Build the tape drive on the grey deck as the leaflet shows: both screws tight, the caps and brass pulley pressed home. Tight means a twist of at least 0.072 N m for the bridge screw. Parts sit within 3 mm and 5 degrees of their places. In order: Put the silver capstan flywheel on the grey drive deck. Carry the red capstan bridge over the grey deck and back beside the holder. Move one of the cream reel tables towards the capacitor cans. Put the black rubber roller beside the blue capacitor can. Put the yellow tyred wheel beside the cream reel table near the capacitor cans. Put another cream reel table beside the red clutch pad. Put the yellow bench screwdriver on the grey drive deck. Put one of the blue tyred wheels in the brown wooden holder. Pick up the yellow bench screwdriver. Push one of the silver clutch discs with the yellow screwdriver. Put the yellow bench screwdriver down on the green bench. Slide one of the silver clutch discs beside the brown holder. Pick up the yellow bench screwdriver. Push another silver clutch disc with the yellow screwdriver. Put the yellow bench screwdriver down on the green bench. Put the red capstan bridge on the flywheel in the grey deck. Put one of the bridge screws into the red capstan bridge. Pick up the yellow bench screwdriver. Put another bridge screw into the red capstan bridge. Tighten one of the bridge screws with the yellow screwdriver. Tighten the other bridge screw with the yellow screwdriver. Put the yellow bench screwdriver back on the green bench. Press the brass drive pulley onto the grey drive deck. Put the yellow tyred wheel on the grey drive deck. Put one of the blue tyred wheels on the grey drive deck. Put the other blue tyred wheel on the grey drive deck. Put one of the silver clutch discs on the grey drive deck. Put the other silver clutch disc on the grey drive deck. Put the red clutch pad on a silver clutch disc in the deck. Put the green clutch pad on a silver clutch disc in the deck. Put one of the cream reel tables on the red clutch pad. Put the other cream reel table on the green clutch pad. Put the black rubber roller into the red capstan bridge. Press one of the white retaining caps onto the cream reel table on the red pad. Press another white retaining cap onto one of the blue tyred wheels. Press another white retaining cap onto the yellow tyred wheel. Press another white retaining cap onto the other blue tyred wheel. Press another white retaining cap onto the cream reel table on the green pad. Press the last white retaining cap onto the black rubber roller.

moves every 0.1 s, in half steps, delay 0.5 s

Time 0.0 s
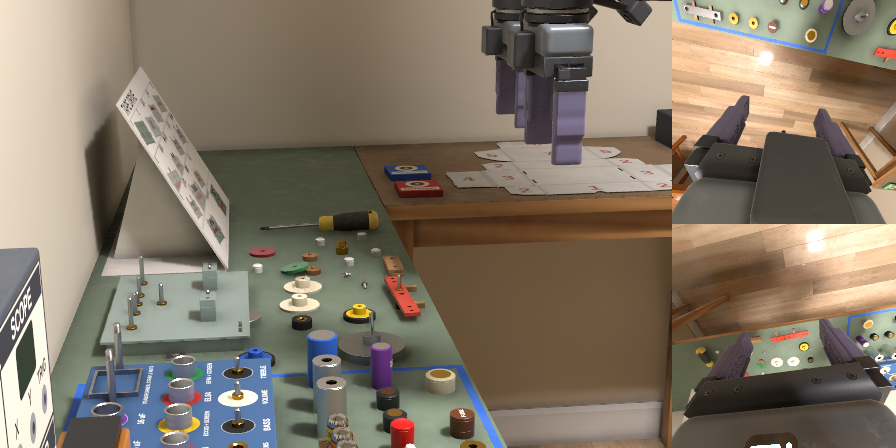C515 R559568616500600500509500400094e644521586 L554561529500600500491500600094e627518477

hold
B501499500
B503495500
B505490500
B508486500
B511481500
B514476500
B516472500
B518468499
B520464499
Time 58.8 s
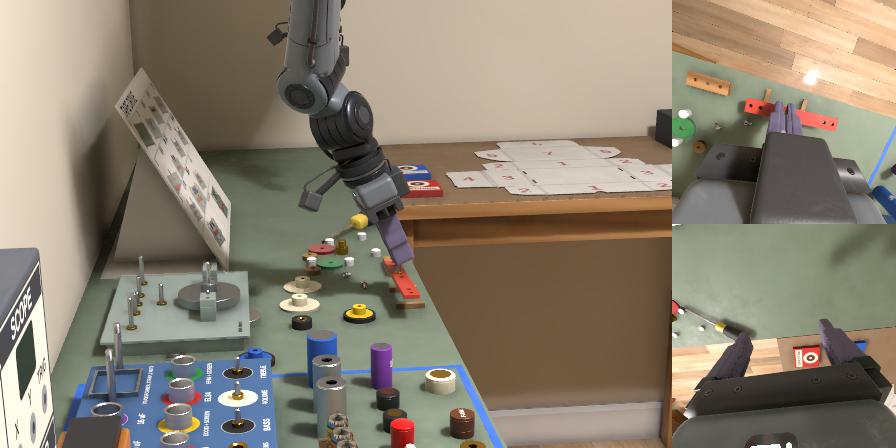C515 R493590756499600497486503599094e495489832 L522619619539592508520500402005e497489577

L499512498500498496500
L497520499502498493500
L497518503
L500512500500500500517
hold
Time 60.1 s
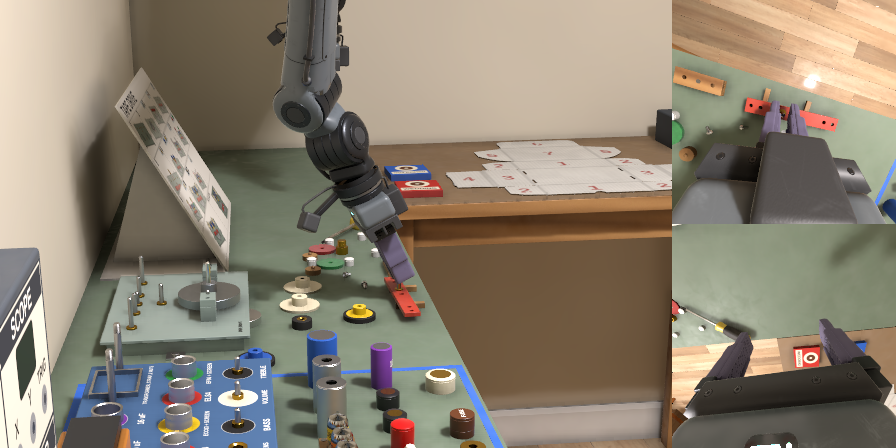C515 R493590756499600497486503599094e495489832 L522624619541591509521500402022e496493580

L477490485507444485538
L475498484509436484500
L473498480513436482500
L468498482516436485500
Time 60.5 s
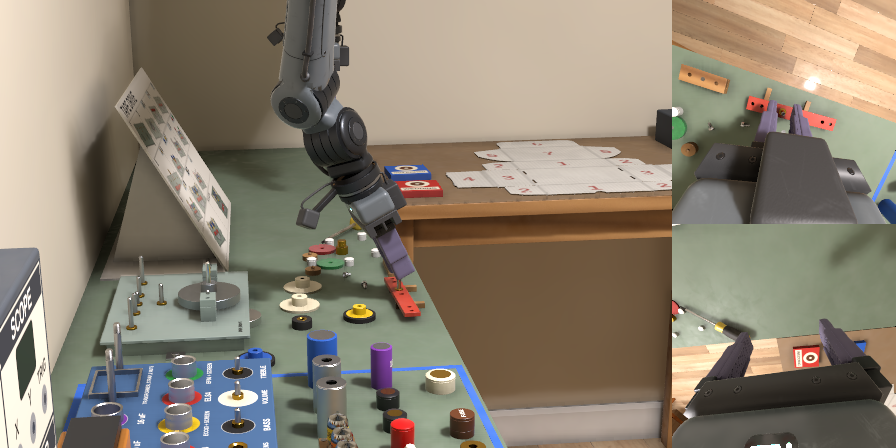C515 R493590757499600497486503599094e495489832 L521621619542590512526501403022e496491579

L466498483515436488500
L468498482517436489500
L465498481519436493500
L463498482519438495500
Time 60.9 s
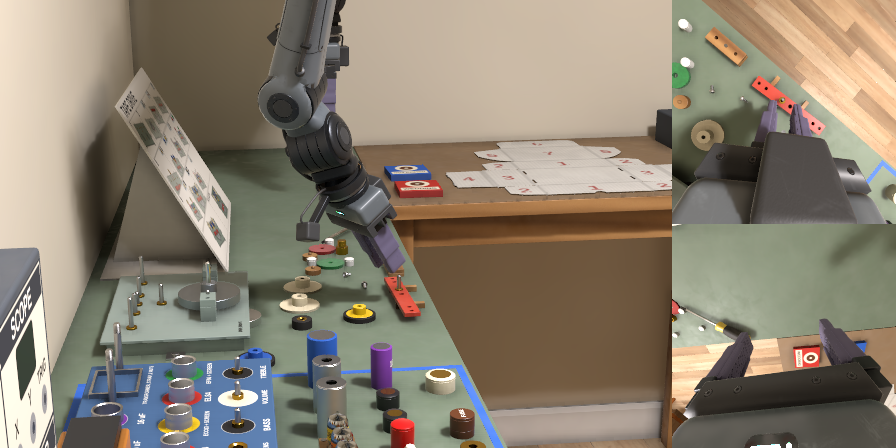C515 R493590756499600497486503599094e495489832 L515618615542582538568500426022e502488574

L463498480520436497500
L460498479521436499500
L461496476520436501500
L459496477519436506500
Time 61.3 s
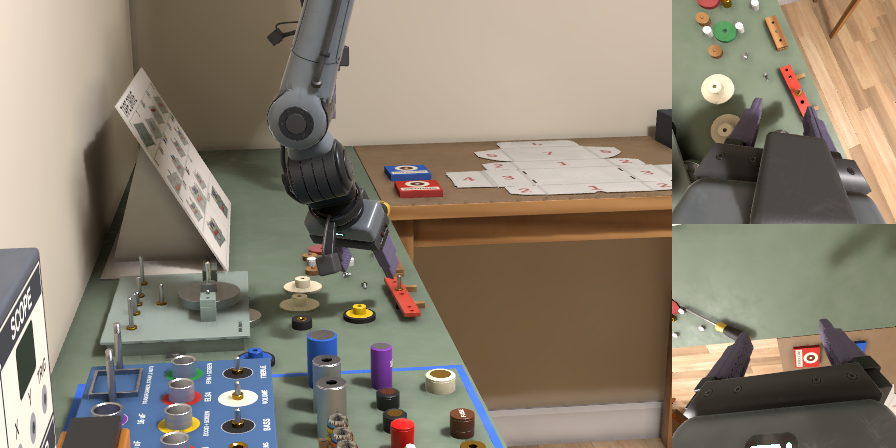C515 R493590756499600497486503599094e495489832 L509618611526574562592500462060e508489573

L460498472518436508500
L460498472519436510500
L459498471517436511500
L461498470515438511500
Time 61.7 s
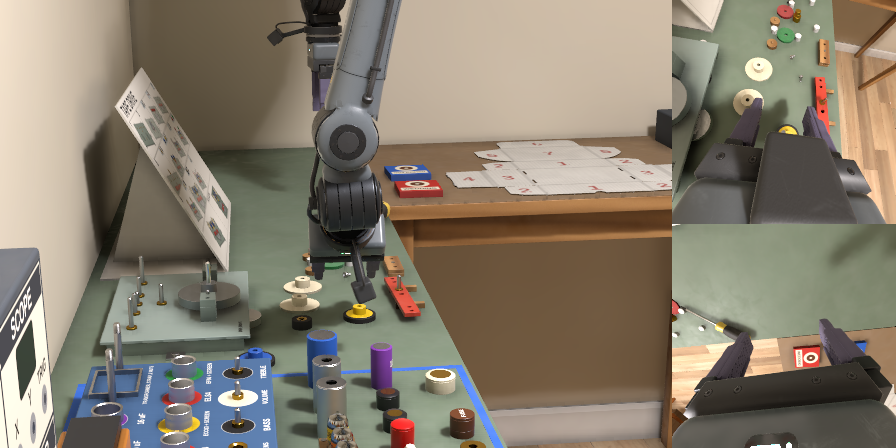C515 R493590756499600497486503599094e495489832 L499617606488561578599500516060e522495575

L463498469511440513500
L471502475509450512500
L480506480506462511500
L483512489503478507500
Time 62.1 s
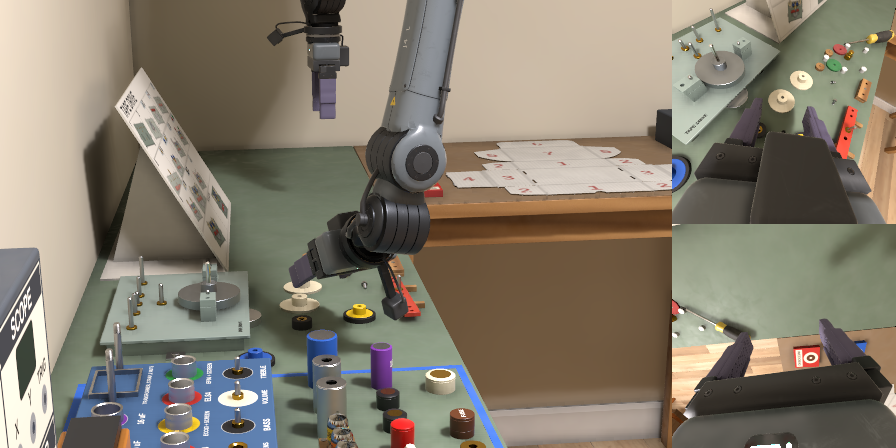C515 R493590756499600497486503599094e495489832 L490616599448549570580500560060e536503583

L493516498
L496510500
hold
hold
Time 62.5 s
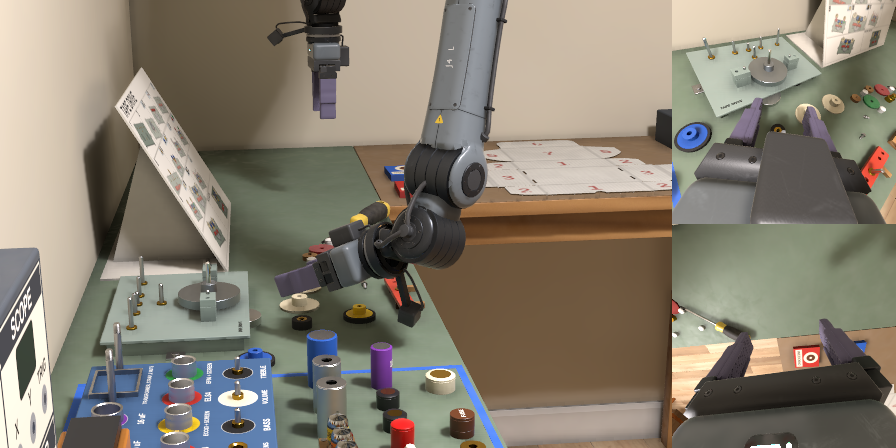C515 R493590756499600497486503599094e495489832 L484616593423539551555499584060e544508591

hold
hold
hold
L494482507500492500500
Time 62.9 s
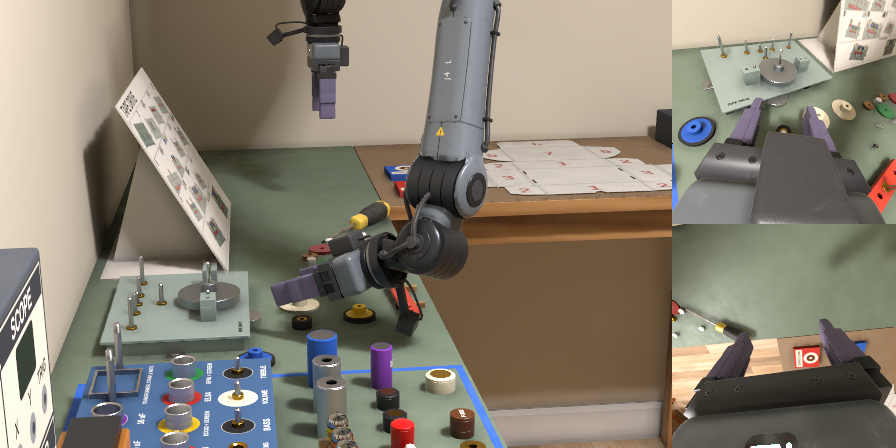C515 R493590756499600497486503599094e495489832 L483618592419537546550500587060e541513596

L486466518500480500500
L470472535500462500500e586480513
L454486547500446500500
L451494553501442502500
L462498542501446502500
L472512528500460500500
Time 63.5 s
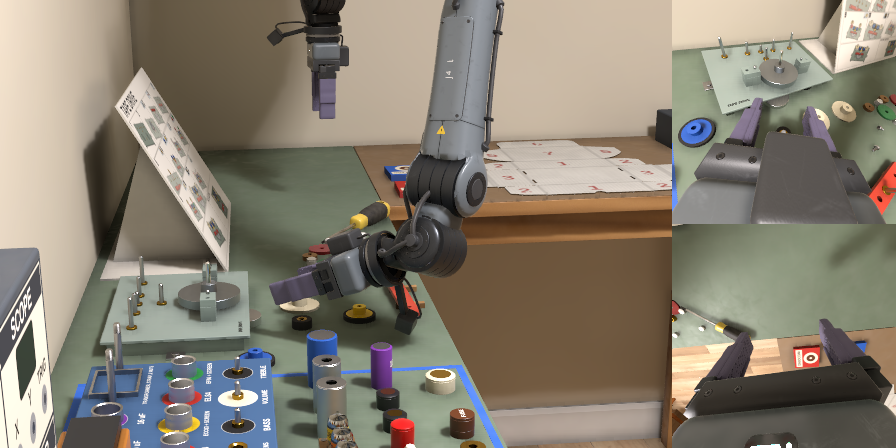C515 R492590756499600497486503599094e495489832 L482617593418537544547500588060e545511595

L482524520500474500500
L489524511498486501500
L498520505
L500512500
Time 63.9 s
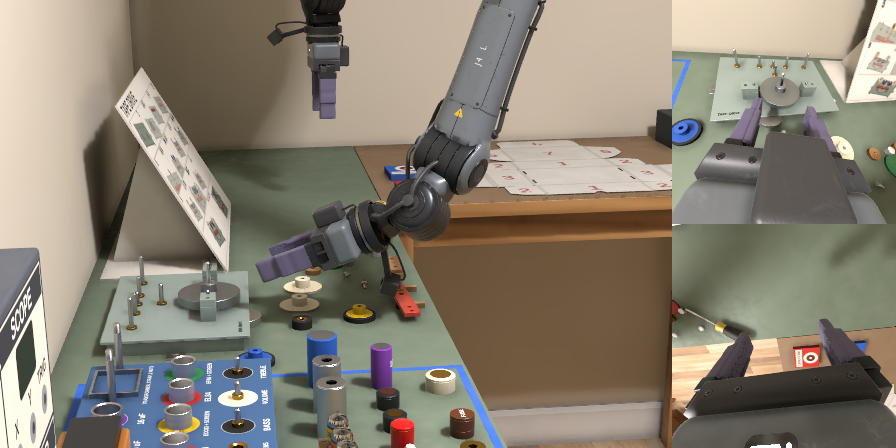C515 R493590757499600497486503599094e495489832 L473613603408537508509500600060e563512609

hold
hold
hold
hold
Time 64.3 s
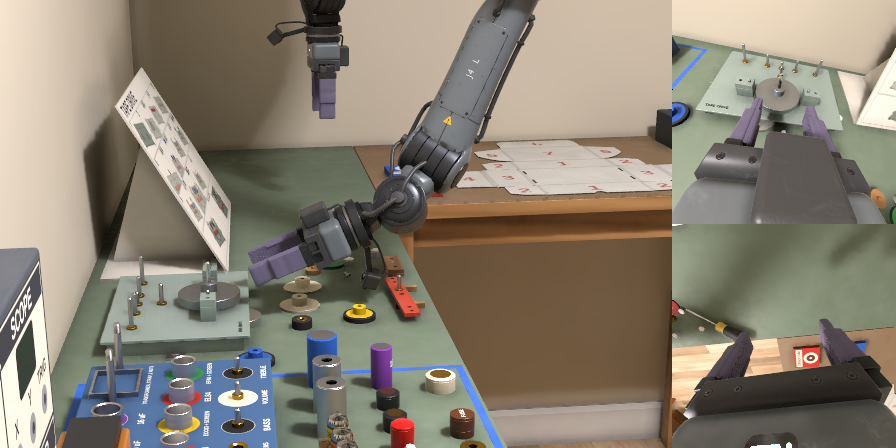C515 R493590757499600497486503599094e495489832 L469617607407537492491500600060e560517618

L504482499501500491500
L507466502503500480474
L516482503503500463500
L520504507506500448500
L521512511506500442500
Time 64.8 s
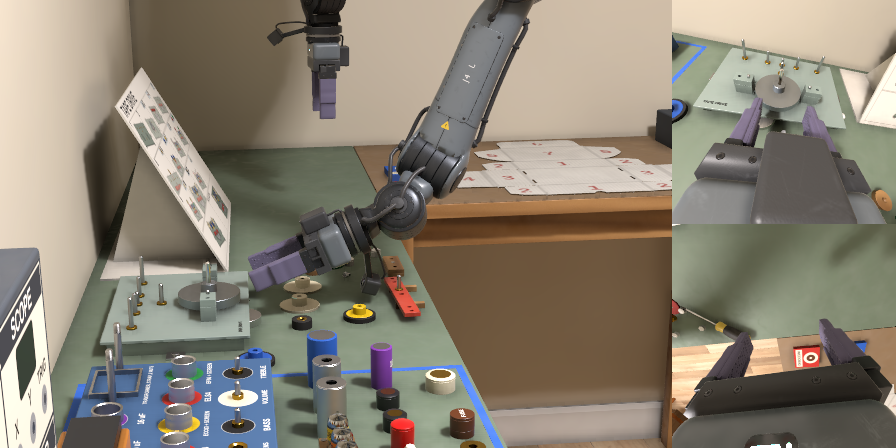C515 R493590756499600497486503599094e495489832 L469618607407537492492500600060e559518618

L527512509505500438500
L529512508506500438500
L529512508506500438500
L528510507505500440500
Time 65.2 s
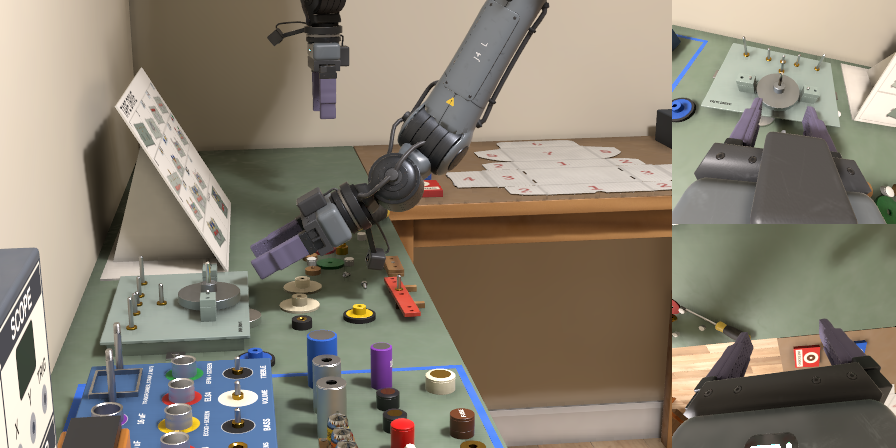C515 R493590756499600497486503599094e495489832 L472615608418556493491500600060e568509608

L528506507506500442500
L527506505506500447500
L520506503503498456500
L512510504503498473500
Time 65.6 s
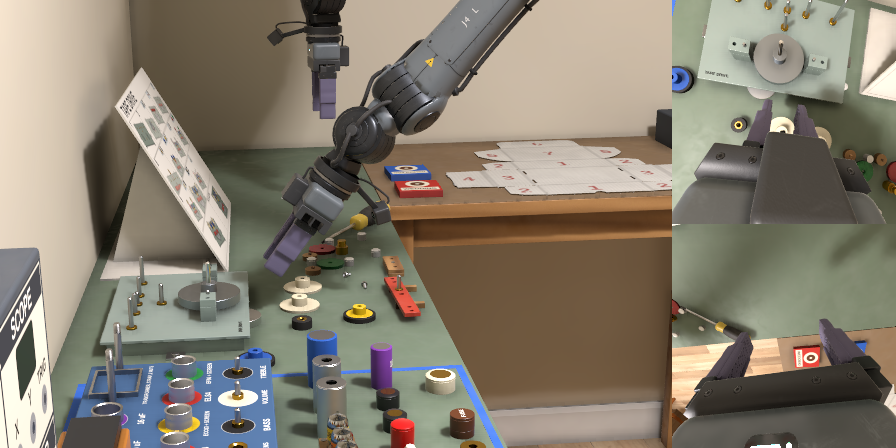C515 R493590756499600497486503599094e495489832 L478617610452587496491500600034e566505598

L505514502501500487500
L504510500
L500504500
hold
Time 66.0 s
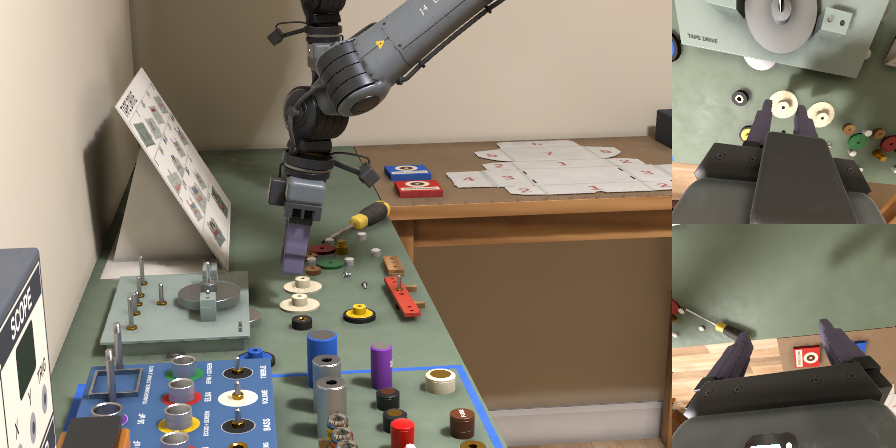C515 R493590756499600497486503599094e495489832 L483618611487599499492500600034e558508597

hold
hold
L501524502
L503544503
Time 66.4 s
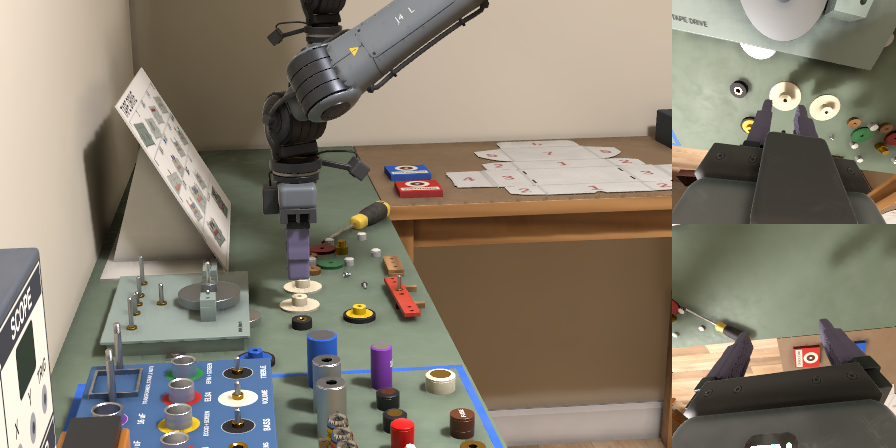C515 R493590756499600497486503599094e495489832 L485620611500600499491501600034e553512600

L503542503
L501532502
L500522500
L500514500502500499500
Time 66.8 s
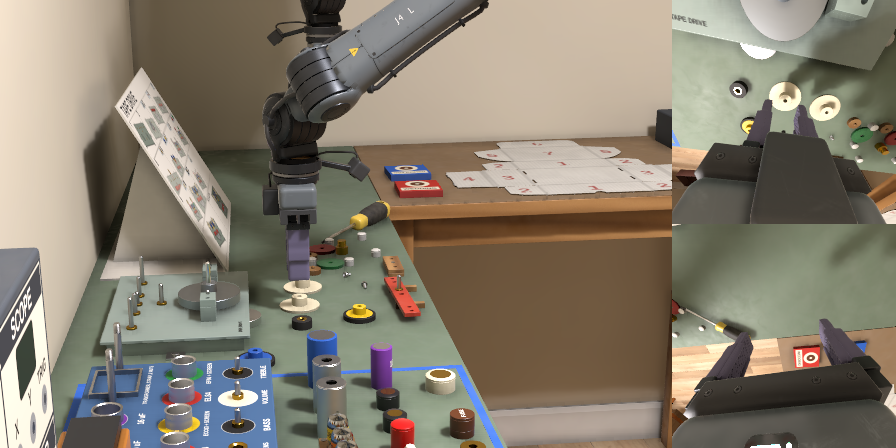C515 R493590756499600497486503599094e495489832 L485622611500600499491500600034e552512600

hold
hold
L498500501
L500500500500500500466
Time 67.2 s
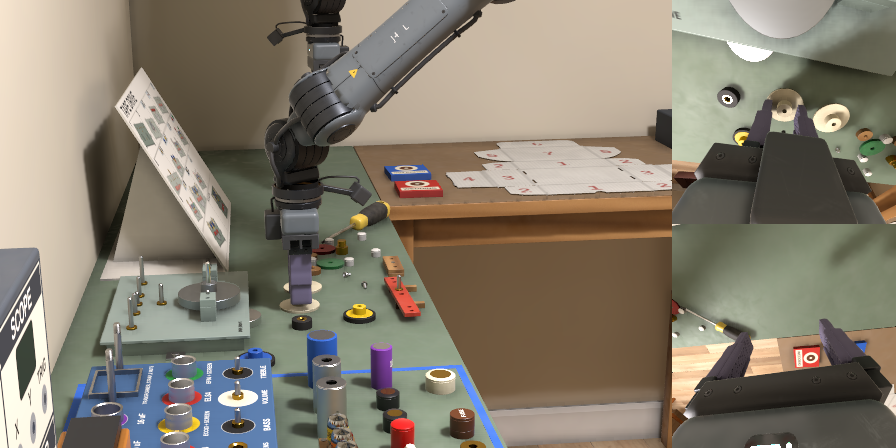C515 R493590756499600497486503599094e495489832 L485630612500600500491500600034e550514602

L500500500
hold
hold
hold
hold
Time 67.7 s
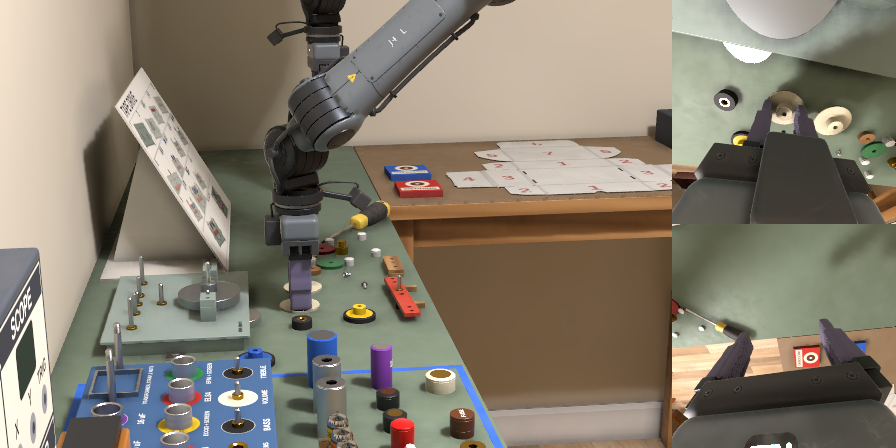C515 R493590756499600497486503599094e495489832 L485631612500600500491500600034e548515602

hold
hold
hold
hold
L503472497
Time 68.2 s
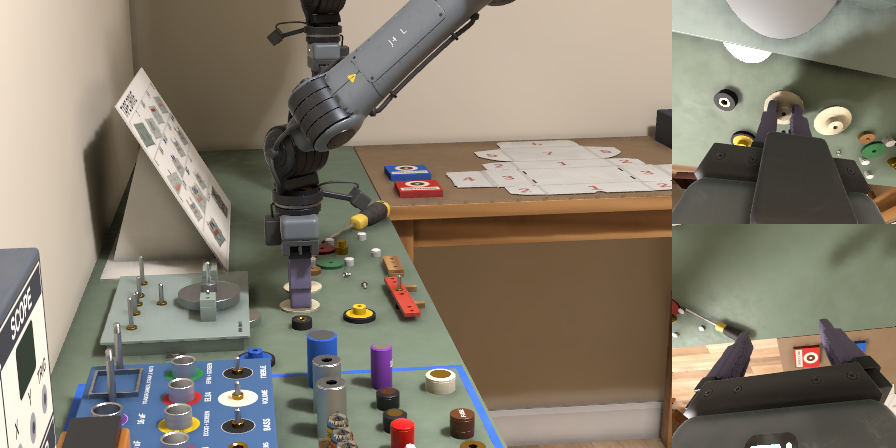C515 R493590756499600497486503599094e495489832 L485631612500600500491500600021e548515602

L508448486
L528458455
L546482429e528462462
L554498418e521462460
L555508413
L555512413
L555512413
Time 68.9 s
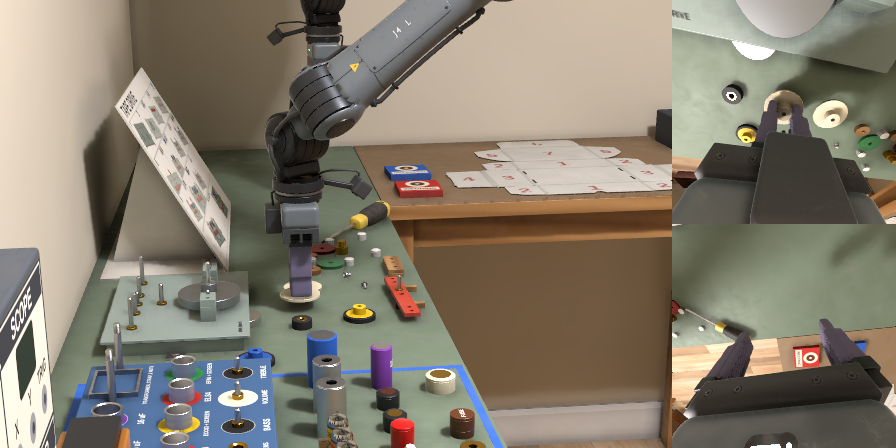C515 R493590756499600497486503599094e495489832 L487624609500600500491500600021e553511598

L552510416
L550510422
L541510433
L532512449
